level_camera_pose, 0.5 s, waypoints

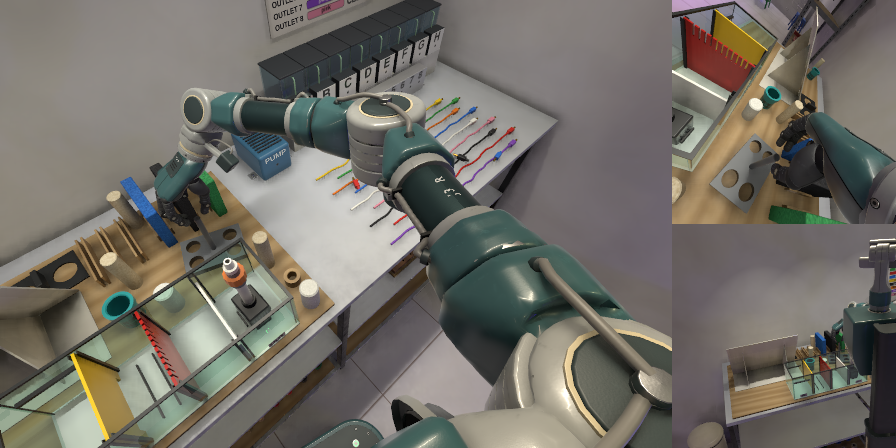R -292 544 412, 0 100 0, -83 0 -56, 26, tips 15 26 124, 24 67 125, 7 67 125, -10 40 66, -21 39 59. Base. Head -28 54. Camera 703, 0 82 58, 100 0 0
R427636353500600500417500444026t500500500i500500500m500500500r500500500l500500500 B500500500 E500500

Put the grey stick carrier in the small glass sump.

R427641353499600500417500444026m500500499
